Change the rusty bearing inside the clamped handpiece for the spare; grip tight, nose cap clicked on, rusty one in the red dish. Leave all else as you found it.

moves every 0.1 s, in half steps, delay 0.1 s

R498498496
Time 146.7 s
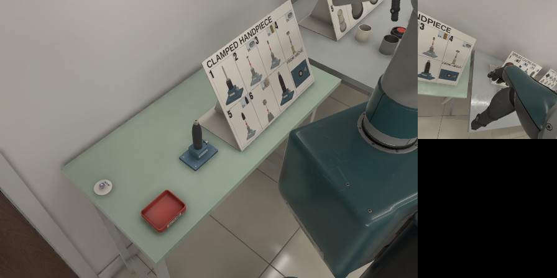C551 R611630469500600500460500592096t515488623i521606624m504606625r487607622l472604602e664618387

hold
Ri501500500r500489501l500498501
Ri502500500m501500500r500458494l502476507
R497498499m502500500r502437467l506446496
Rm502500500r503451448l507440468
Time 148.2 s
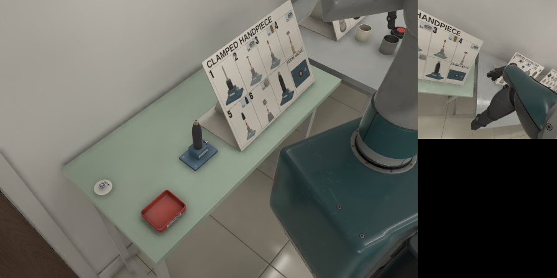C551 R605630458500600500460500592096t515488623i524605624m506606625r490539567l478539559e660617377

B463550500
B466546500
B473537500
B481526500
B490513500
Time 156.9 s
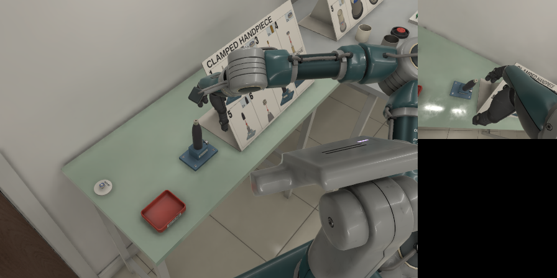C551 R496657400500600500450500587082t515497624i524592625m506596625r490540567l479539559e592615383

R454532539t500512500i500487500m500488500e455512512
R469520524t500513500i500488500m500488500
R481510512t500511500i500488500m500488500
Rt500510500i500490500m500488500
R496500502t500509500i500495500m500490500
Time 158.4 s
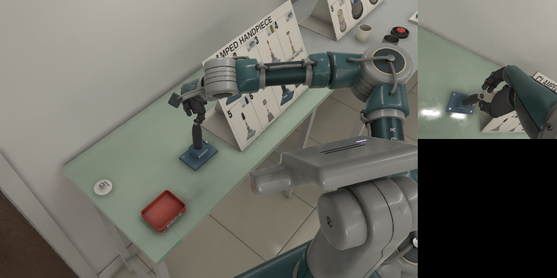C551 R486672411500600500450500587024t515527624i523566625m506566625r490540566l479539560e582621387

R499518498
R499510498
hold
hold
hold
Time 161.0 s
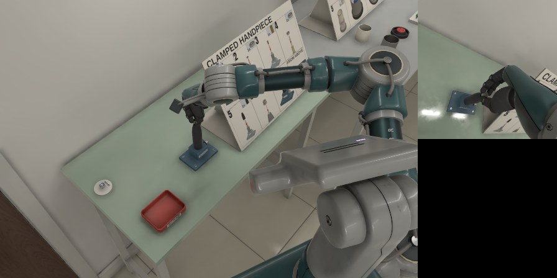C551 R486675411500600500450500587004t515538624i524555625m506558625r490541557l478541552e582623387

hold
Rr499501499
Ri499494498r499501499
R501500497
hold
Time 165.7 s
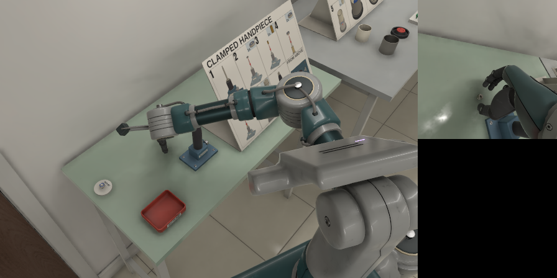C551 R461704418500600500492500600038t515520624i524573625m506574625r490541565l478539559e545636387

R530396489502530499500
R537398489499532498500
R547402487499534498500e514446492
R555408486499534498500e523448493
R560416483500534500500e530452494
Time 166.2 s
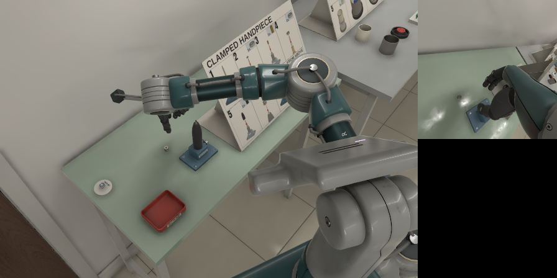C551 R469679415500600500517500598038t515520624i524573625m506574625r490540566l479539560e548623385

R564432482499534498500
R560462483499532498500e529472496
R547500487499528498500e517480495
R530538489499522498500e506496500
R514564492499514498500e496518506
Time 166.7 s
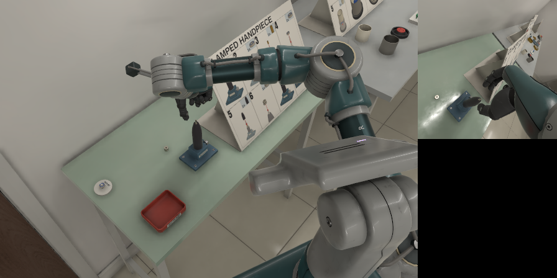C551 R484666412499600500544500590038t515520624i524573625m506574625r490540566l479539560e556614384

R504576494e491532510
R501576497500502500500
R499562498
R500548496
R498530496
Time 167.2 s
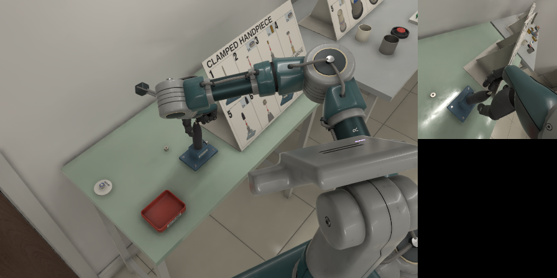C551 R486683411500600500550500587038t515520624i524573625m506574625r490540566l479539560e555620386

R498518496
R499508498
R499504498
hold
hold
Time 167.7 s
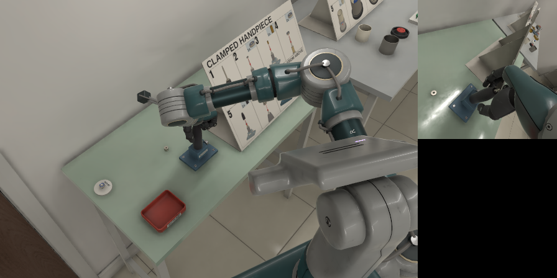C551 R486688411500600500549500587038t515520624i524573625m506574625r490540566l479539560e554623387

R498498496
Rt500503500i500497500m500498500
Rt500505500i500495500m500496500
R498498496t500505500i500495500m500496500
Rt500505500i500495500m500496500
Rt500504500i500495500m500496500
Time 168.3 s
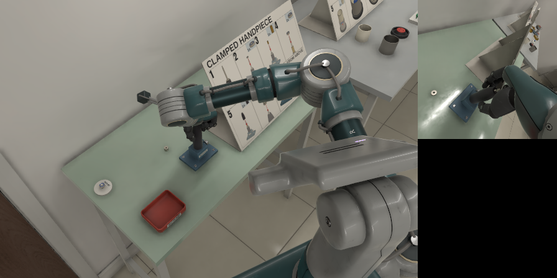C551 R486688411500600500549500587029t515525624i524568625m506570625r490540566l479539560e554623387

Rt500504500i500497500m500496500
Rt500504500i499500500m500496500
Rt500502500m500498500
Rt501508498i499493499m500497499r500500499l500500499
Rt501516495i499489497m500493497r500500497l500500497
R498500496500496500500t501517495i499488497m500492497
R498498496500478500500t501517495i499488497m500491497r500500497l501500497
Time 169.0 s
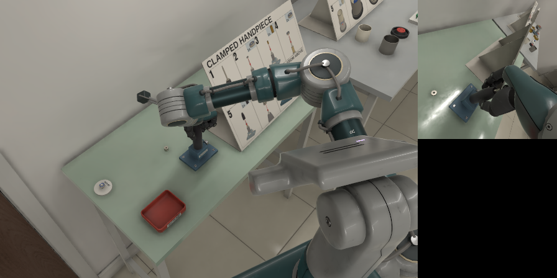C551 R486688411500600500549500587021t515530624i524566626m506566625r490540565l479539558e554623387

R500498496500458500500r500500497
R500498496500446500500t501519493i498487496m500490496r500500497l501501498e545494505
R498498496500442500500t500522492i498486495r500500497l500500498
R497498497500440500500t497524491i497484495m500490496r500500497l500500498
R497498497501438502500l500500498e557500502
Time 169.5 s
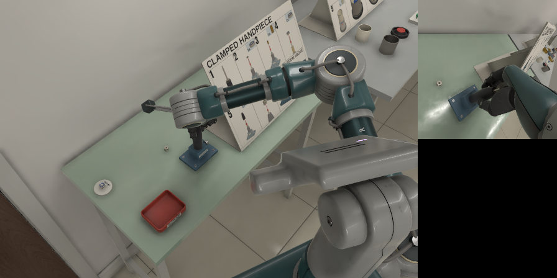C551 R486688411500600500518500598019t519531624i524566626m506564625r490540560l479540554e562622387

R498498496501424502500t496524491i498484495r500501498l500501498
R498498496498408501500
R501500497498400501500t499517495i499489497m500492497r500501499l500501499e586522498
R501500497498400501500t502517494m500491496r499501499l500501499
R501498497501406502500t503520493i498488496m500489496
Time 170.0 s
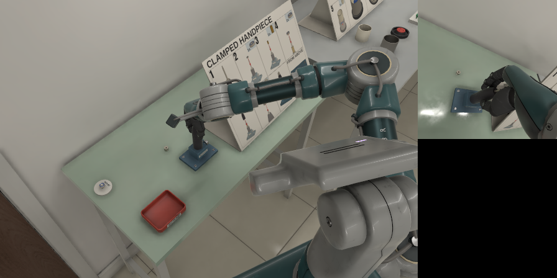C551 R486688411501600499451501587019t513531624i525564626m506565625r490541557l479541552e580624388

R499500498501412502500t504523492i497487496m500488495r500501499
R499498498501416502500t504524491m500488495r500502499
R497498499500418500500
R497498499500416500500e493560509
R496498500500412500500e475582513
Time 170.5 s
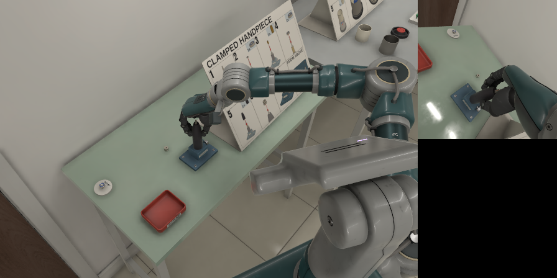C551 R486688412500600500404500529019t514530624i524564626m506565625r490543556l478541551e589631388

R497498499498406501500
R497498499500400500500
R496498500500402500500
R497498497501432502500
R497498497500468500500
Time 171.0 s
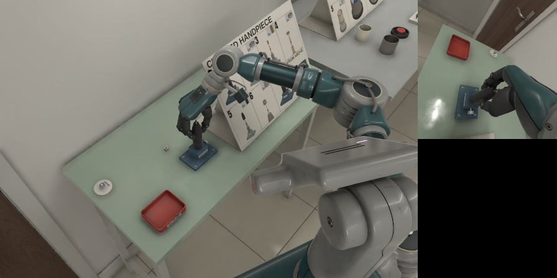C551 R486688412500600500413500451019t515530624i524564626m506564625r490543556l478541551e577645390

Ri498487495m500491496
hold
hold
R498498496500500500500
hold
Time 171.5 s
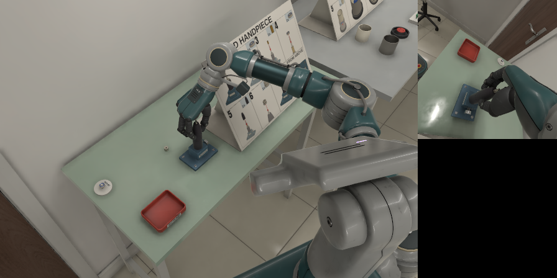C551 R486688412499600500420499440019t516529624i524564625m507563625r490543556l478541551e574646391

hold
hold
R497498497501502497500t500517495i498491498m499494498
R497498497501504497500t500504499i500498499m500499499
R498498496t500499500i500501500m500501500
R500498496502512499500t500499500i500501500m500501500
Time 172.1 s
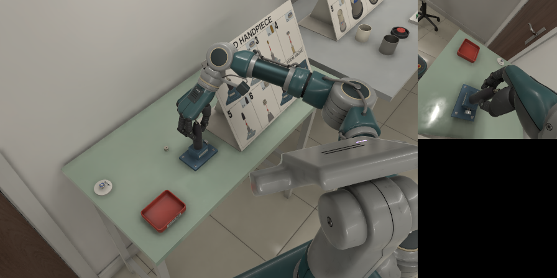C551 R486688412499600499420499441020t516529624i525564626m506564625r490543556l478541551e574646391

R503498497501546497500t500499500i500502500m500502500
R503500497501582497500t500499500i500503500m500503500e569482493
R502500495500598500500t500496500i500505500m500505500r500499502l500499501
R501498493501596502500i499504500r500497503l501497503
R500500494500592500500r500498506l501498505
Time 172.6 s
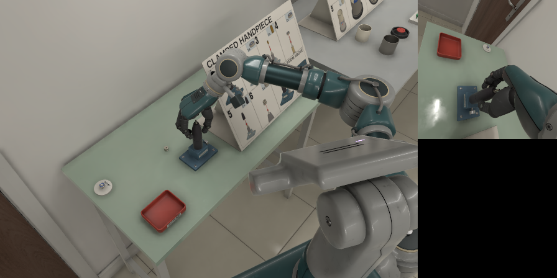C551 R486688412500600500401500483028t516525625i525568626m506568625r490543556l478541551e585643389

R498500494500590500500t499499500r500499504l500499503e517454493
R498500494500588500500l500500502e503466497
R498498496502592499500r500500502l500500502
R498498496500596500500m500501501
R497498497500600500500r500500502l501500502
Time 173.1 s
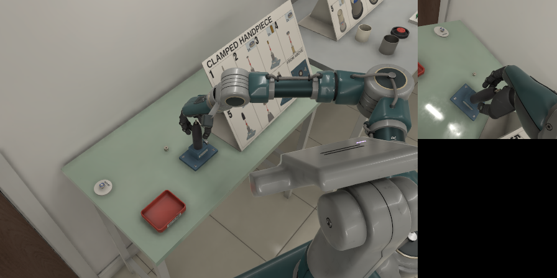C551 R487688411500600500418500557033t515522625i524571626m506570625r490540562l478539556e589634388

R497500497499606498500r500500502l501500502
R495500498501610497500t500501500r500500502
R495498498501612497500r500500502l500500501e399486503
R497498497501612497500
R498498496501612497500e392492491
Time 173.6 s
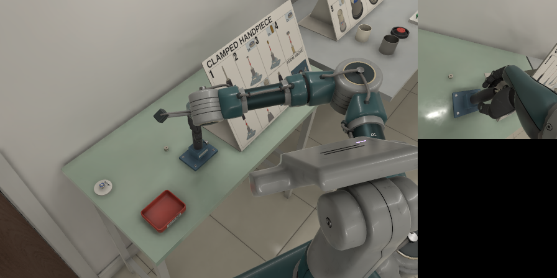C551 R486688411499600500495500600033t515523625i524571626m506571626r490540565l479539559e570631390

R498502494498610496500e392470481
R498500496498610496500e395460473
R499498498498612496500e401460466
R501500497499612498500e407474465
R499496498501612497500e419494467
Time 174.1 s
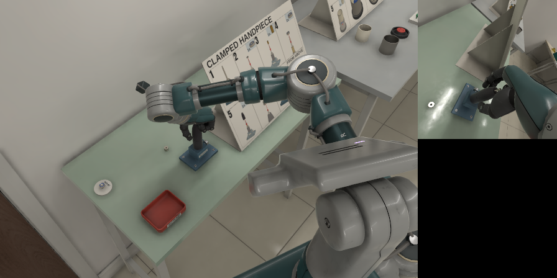C551 R485688411500600500579500562033t515523625i524571626m506571626r490540566l479539559e546625385

R499498498501608497500e425510471
R497500499500588500500
R497498499500562500500e466518486
R501498497500546500500e474512489
R501500497500542500500e470500485
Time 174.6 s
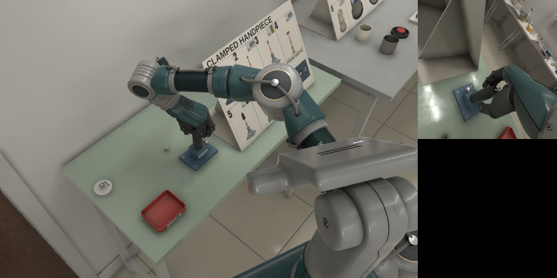C551 R485688412500600500599500485033t515523625i524571626m506571626r490540566l479539559e531625379

R501502497500542500500e464488476
R499500498500530500500e465484474
R499496498502514499500
R500498496500504500500
hold
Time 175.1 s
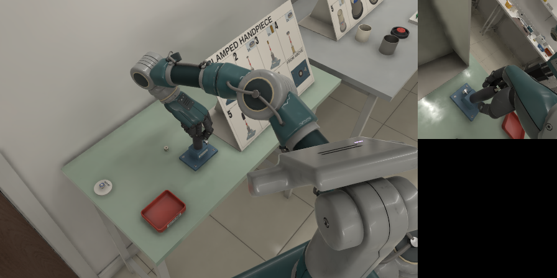C551 R485688412500600500591500458033t515523625i524571626m506571626r490540566l479539559e524622374

hold
hold
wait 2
R503498497
hold
hold
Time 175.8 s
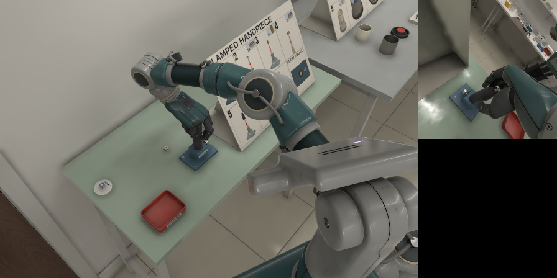C551 R485688412500600500590500457033t515523625i524571626m506571626r490540566l479539559e525622374

hold
R498500496t500505500i500496500m500496500
Rt500506500i500494500m500494500
R500502496t500506500i500494500m500494500
Rt500505500i500499500m500494500
Rt500501499i500498499m500498499
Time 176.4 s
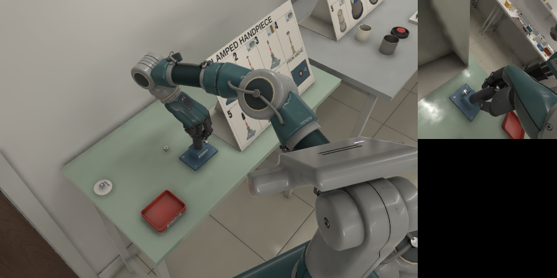C551 R485688412500600500590500457023t515528625i524566626m506566626r490540566l479539559e525622375

Rt500507498i499496499m500497498r500500499
Rt501511496i499493498m500495497r500500497l501500497
Rt501510497
R500498496500490500500r500500497
R500500496500452500500r500500497l501500497e513490505
R500500496500414500500t501510498e536486518
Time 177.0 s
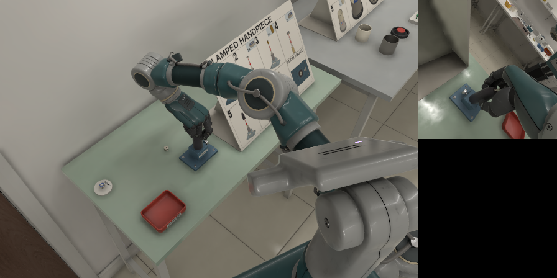C551 R485688412500600500591500459021t515529624i524565625m506565625r490540563l479539556e525622375

R500498496500394500500r500500497l500500498e553482523
R500496496501390502500t500512497m500495499r500500497l500501498
R500498496501390502500t500514496i499493498m500494498
R500498496500390500500r500501498l500501498
R500498496499390498500l500501499e578482521
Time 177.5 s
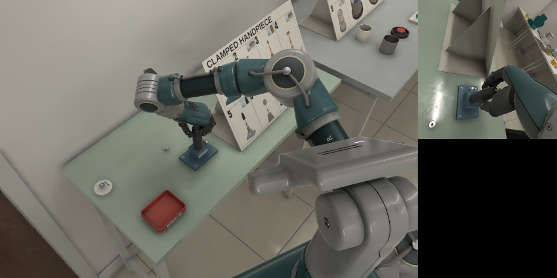C551 R486688411500600500591500542020t516530624i524565625m506565625r490540558l479540553e538614379

R501498497498390501500l500501499
R501498497498390501500r499501499l500501499
R502498495501390502500e596488512
R500498496501390502500
R500498496498390501500r500501499l500501500e603508508
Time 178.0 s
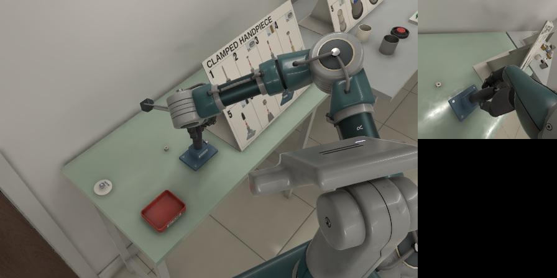C551 R486688411500600500518500598020t516530624i524565625m507565625r490541557l478541551e559610383

R501498497498390501500
R501498497498392501500e588526504
R500498496499404503500
R500498496499414503500
R501498497499422503500
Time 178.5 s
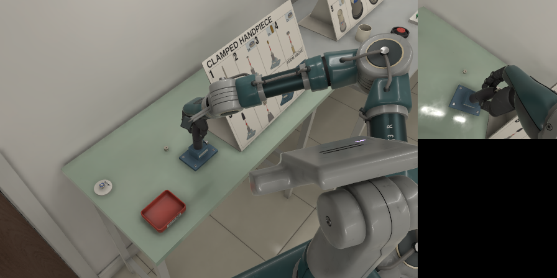C551 R486688412501600500432500573020t515531624i524566625m506566625r490542556l478542551e582614384

R499498498498424501500
R498496496498426501500e518576516
R498496496498424501500e507604521
R499496498498416501500e491624521
R499496498498408501500
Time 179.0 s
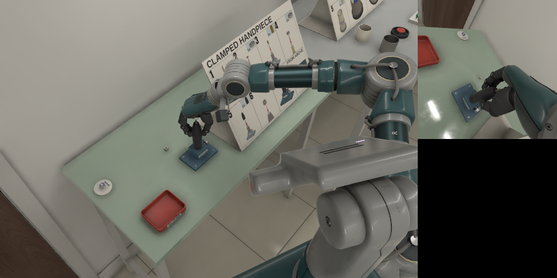C551 R487688412500600501401500515020t514530624i524566625m506566625r490542556l478542551e588630387

R499498498498398501500
R497496497500398500500
R498496496498432501500
R498496496500470500500
R500496496
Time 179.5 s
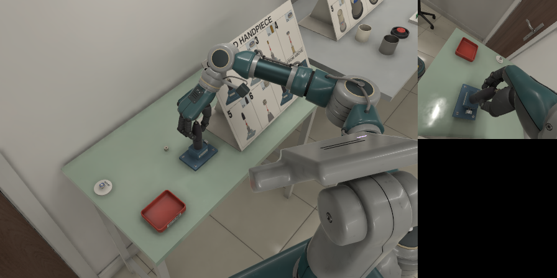C551 R486688412500600500419500442020t515529624i524565625m506565625r490542556l478542551e575645390

R500496496502500499500t503514496r500501500
hold
R498498496500500500500
hold
hold
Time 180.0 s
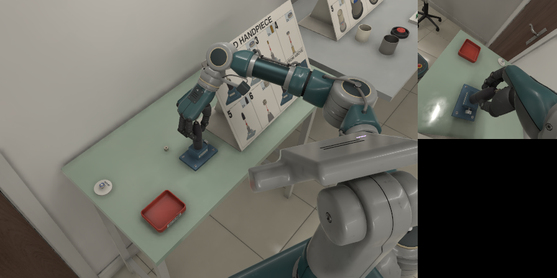C551 R486688412500600499421499439020t515529624i524565625m506565625r490543556l478542551e574645391

hold
R500498496502502499500t502509498i499496499m500496499
R500496496502506499500t500501500i500499500m500499500
R501496497t500499500i500501500m500501500
R501496497502514499500t500499500i500502500m500502500
R501498497502548499500t501499500i500502500
R501500497501584497500t501498500i500503500m500502500
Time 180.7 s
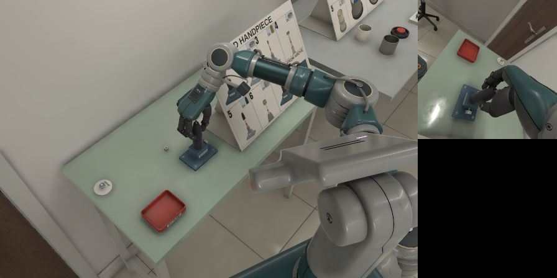C551 R486688412500600500418500442024t514527625i524566625m506567626r490543556l478542551e575645390

R501500497500596500500t501496500i500503500m500503500
R500500496501594502500m500503500e552448489
R498500496501588502500m500502499
R498498494500584500500r500500503l500500502
R498498494500582500500r500498506l501498505e502456495
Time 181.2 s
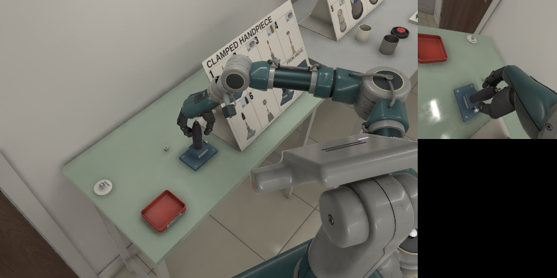C551 R487688412500600500401500513032t515523625i524570625m506571625r490543556l478542551e589636388

R498498496500584500500i500501500r500499503l501497504e486454497
R498498496500586500500r500497504l500498504
R498500496500592500500r500499505l500500503
R496500495502600499500e433480506
R494500496502606499500r500500502l500500502
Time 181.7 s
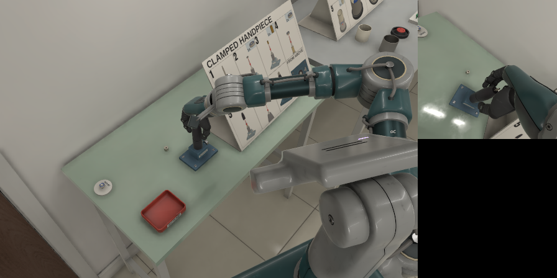C551 R487688411500600499436500576033t515523625i524571625m507571625r490540563l478539557e585627388

R495498498501610497500r500500501e399484503
R497500497499612498500
R498500496499612498500l501500501e394498495
R498502496499612498500
R498500496498612496500e397498483
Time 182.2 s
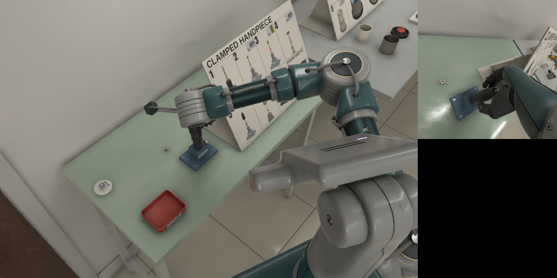C551 R486687411499600500523500597033t515523625i524571625m507571625r490540566l478539559e562624388

R498502494498610496500e404498478
R497498497499610498500e408490472
R498500496499610498500e416498470
R499498498501610497500e424502469
R498500496501600497500
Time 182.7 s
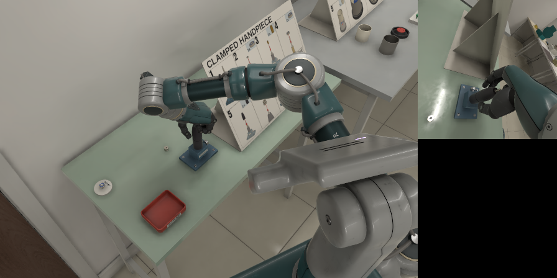C551 R486688411500600500593500537033t515523625i524571625m507571625r490540566l479539560e540622383

R497500499500574500500e460524487
R499500498500550500500
R501498497500538500500e480504489
R500502494500536500500e471490482
R501502497500536500500e459472470
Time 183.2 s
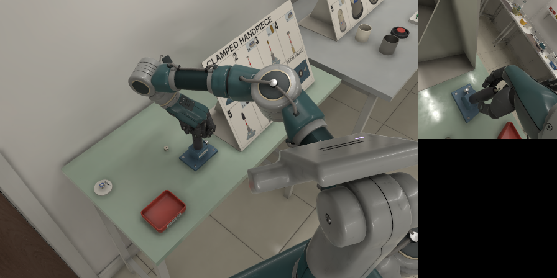C551 R485688411500600500597500476033t515523625i524571625m507571625r490540566l479539560e530626379

R499498498500530500500e461476469
hold
R501498497500504500500
hold
hold
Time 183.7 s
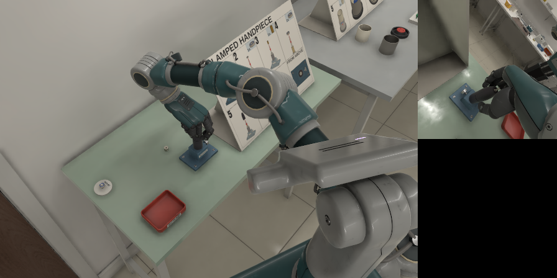C551 R485688412500600500590500457033t515523625i524571625m507571625r490540566l479539560e524621374

Rt500503500i500498500m500498500
Rt500505500i500495500m500496500
Rt500505500
Rt500505500i500495500m500496500
Rt500505500i500495500m500496500
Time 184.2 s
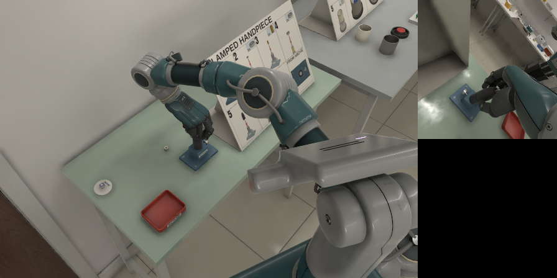C551 R485688412500600500591500458025t515527625i524567625m506568625r490540566l479539560e524621374

Rt500499500i499500500m500496501
Rt500503499i499498499m500499500
Rt501509497i499495498m500498498r500500498l500500499
Rt501514496i499493498m500496497r500500497l500500497
Rt501511497i499495499m500496498r500500497
R500498496500494500500i499494499r500500497l501500497
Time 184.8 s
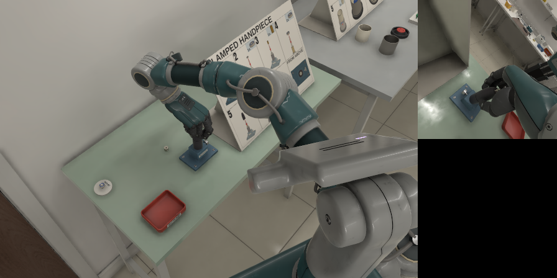C551 R485688412500600500591500458021t515530624i524565625m507566624r490540564l479540558e524621374

R500498496500458500500r500500497e514494507
R502498495500418500500r500500497l501501498e539488520
R502498495501394502500t500511497r500500497l500500498e557484528
R500496496501390502500t500513497i499493498m499496499l500500498
R500496496500388500500t500515496m499495499r500501497l500500498
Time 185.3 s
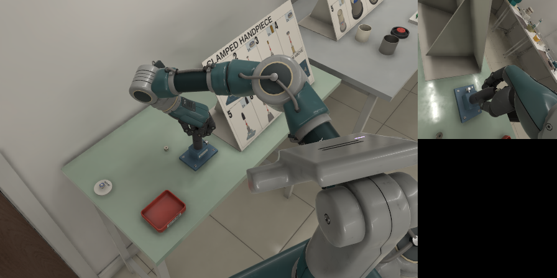C551 R486688411500600500599500512021t516529624i524565626m507565624r490540560l479540554e531618378

R502498495500388500500l500501498
R503498497498390501500t500514496i499492498m500495498e579484523
R503498497498390501500r499501499l500501499e596506531
R503498497498390501500
R503498497501390502500
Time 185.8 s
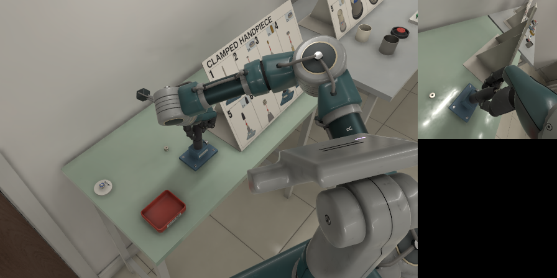C551 R486688411500600500547500588020t516530624i524565626m506565625r490541557l478541552e550612382

R503498497501390502500t499514496r500501499e602500511
R503498497500390500500
R503498497498390501500e599516504
R503498497498392501500
R503496497499402503500
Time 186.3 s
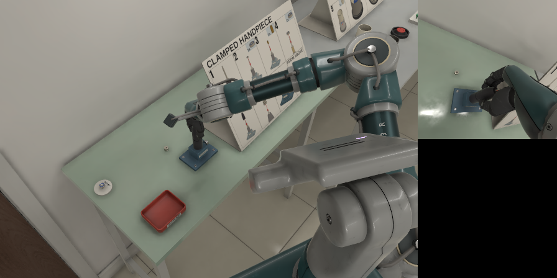C551 R486688411501600500455500589020t515531624i524566626m506566625r490542556l478541551e574613385

R501498497499412503500t499512496r500501500
R502498499499420503500e538528502
R502496499498424501500
R499496498498426501500e518562512
R499496498498424501500e510594518
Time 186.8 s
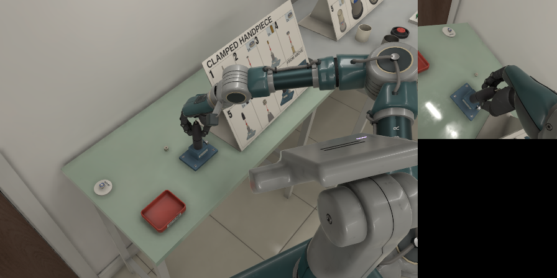C551 R487687412501600501406500535020t514531624i524566626m506567625r490543556l478541551e587620386

R500496500498418501500e491614519
R500496500498412501500e467610518
R500496500498402501500
R499496498501398502500
R497496497501424502500
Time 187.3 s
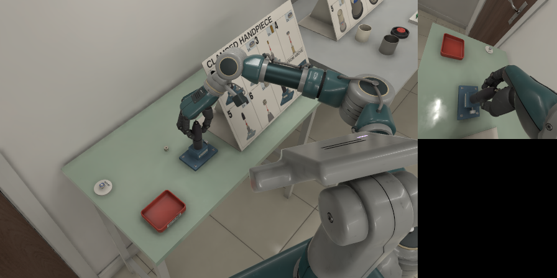C551 R487688412500600500408500461020t514531624i524566626m506566625r490543556l478541551e583643390

R498496496500464500500
hold
hold
Rt502511497i499493498
R499496498500502500500t501505499i500497499m500498499
R499496498500504500500t500499500i500501500m500501500
